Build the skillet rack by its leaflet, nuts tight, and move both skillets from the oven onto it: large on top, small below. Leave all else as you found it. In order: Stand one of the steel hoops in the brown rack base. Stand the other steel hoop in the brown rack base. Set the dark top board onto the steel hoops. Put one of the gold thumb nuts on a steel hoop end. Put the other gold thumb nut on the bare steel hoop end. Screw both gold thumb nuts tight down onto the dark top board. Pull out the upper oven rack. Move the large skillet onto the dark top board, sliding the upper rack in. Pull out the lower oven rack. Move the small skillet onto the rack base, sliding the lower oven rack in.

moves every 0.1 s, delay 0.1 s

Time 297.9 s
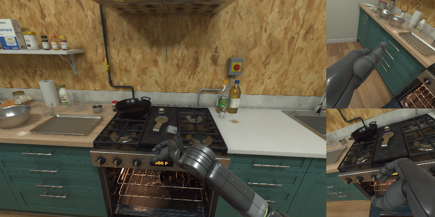C523 R493597368423559522529502596039t514520624i523574625m507574625r490540566l479539560e581614307 L391593311524560576595501469000t565404580i523419605m505416611r487421606l468432591e397621212 E472522

R500526499e495531497 L500526500e505529503
R500523500e495528500 L500523499e503527504
R500523500e495527501 L500523499e502527504
R500522500e495528502 L500522500e501527505
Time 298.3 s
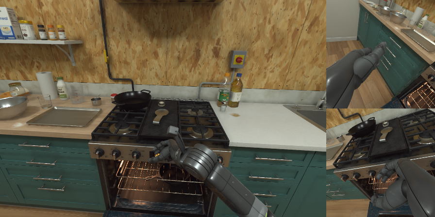C524 R494597365423559522529502596039t514520624i523574625m507574625r490540566l479539560e581616303 L393593309524560576595501469000t565404580i523419605m505416611r487421606l468432591e400623210 E472522

R500522500499500500500e495528502 L500523501e501527506
R499523500e495528502 L500523500499500500500e501527506
R500523500e496527501 L500523500e501526505
R500522500e497527501 L500522500e500526505
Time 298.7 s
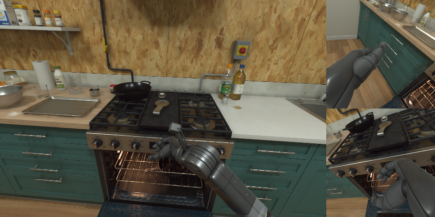C526 R496597362423560522529503596039t514520624i523574625m507574625r490540566l479539560e581619300 L395593305524561576595500469000t565404580i523419605m505416611r487421606l468432591e402625209 E472522

R500520500e496526503 L500520500e499525505
R499522500e496527502 L500522500e500526505
R500522500e496527502 L500522500e500527505
R500522499e496527503 L500522500500500499500e500526506
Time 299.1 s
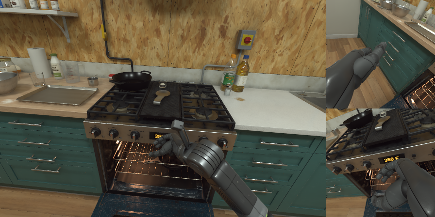C528 R499596357423560522530503595039t514520624i523574625m507574625r490540566l479539560e582619296 L397592301524561576595500469000t565404580i523419605m505416611r487421606l468432591e405625206 E472522

R500522499e496528503 L500522499e500527505
R500522500e496527504 L500522499e499527506
R500521500e496527505 L500521500e498526507
R500522500e495528505 L500522500e498527507
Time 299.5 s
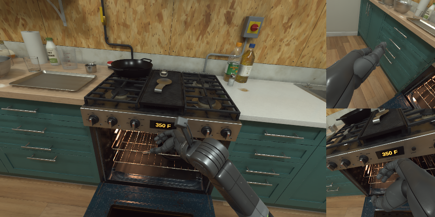C530 R502593351423560522530503595039t514520624i523574625m507574625r490540566l479539560e585618291 L401589295525561575595500469000t565404580i523419605m505416611r487421606l468432591e407623203 E472522

R500521500e495528506 L500521500e497527508
R500522499e495529506 L500523499e497528509
R500523499e495530507 L499527501499500500500e498529508
R500523499500500500500e494530507 L498534503497500499500e499530505
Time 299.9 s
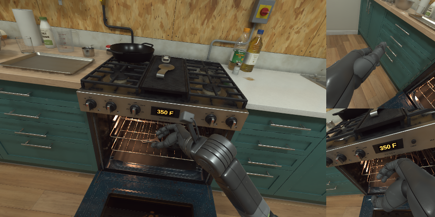C534 R506590344423560522530503595039t514520624i523574625m507574625r490540566l479539560e586617286 L404587289525561575595499469000t565404580i523419605m505416611r487421606l468432591e410622199 E472522

R500525500499500499500e495529506 L498540504496500498500e500531502
R499528501498500499500e496529505 L498543504496500498500e501531499
R499534502497500499500e498529503 L498544504496500498500e501531498
R498541503497500498500e499531500 L498546504496500498500e501532498
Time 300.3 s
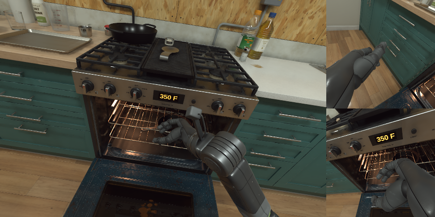C537 R510589337424561521531506595039t514520624i523574625m507574625r490540566l479539560e589616280 L407591284527565571595495468000t565404580i523419605m505416611r487421606l468432591e413622193 E472522

R498546504496500498500e500531500 L498547504495500497500e501532499
R498547504495500498500e500532501 L498547503495500497500e500532500
R498547504495500497500e499532502 L498546503495500497500e499532501
R498548503495500497500e499532501 L499548503495500498500e500532499
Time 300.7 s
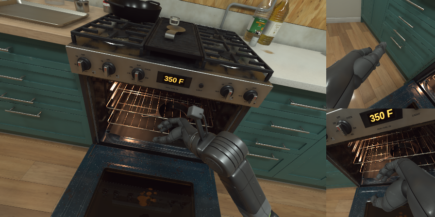C541 R515594331426565518533510594039t514520624i523574625m507574625r490540566l479539560e593614271 L411597278531568566594489468000t565404580i523419605m505416611r487421606l468432591e417620185 E472522

R498549503495500497500e500532500 L499549502495500498500e501533499
R499545502495500498500e500532502 L499545502495500498500e499532501
R499539501496500498500e499531506 L499539501496500498500e496531505
R500530501497500499500e499525507 L500530501497500498500e495525505
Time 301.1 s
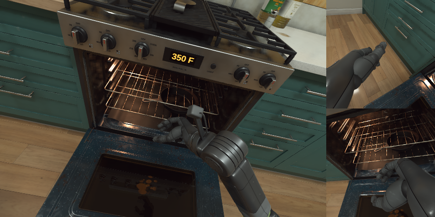C544 R519598324429568515534515593039t514520624i523574625m507574625r490540566l479539560e597614263 L414600273533571561593485467000t565404580i523419605m505416611r487421606l468432591e419620179 E472522

R500520501498500499500e499516504 L500520500498500499500e498516503
R500510500e500507500 L500510499e500507500
Re500502499 L500503498499500500500e501502499
hold
